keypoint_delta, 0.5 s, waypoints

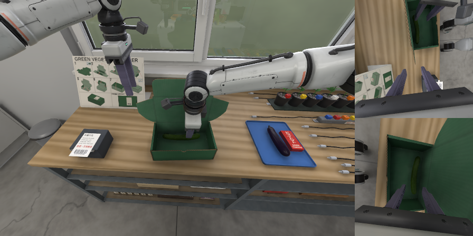R 50 424 360, 0 96 27, 3 -27 96, 57. L -177 269 432, 0 100 0, 2 0 -100, 50. Base. Head 0 45. Camera 542, 0 71 71, 100 0 0

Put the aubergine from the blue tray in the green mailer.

R673492495478498486546508480 L500500500 B500500500 E501500
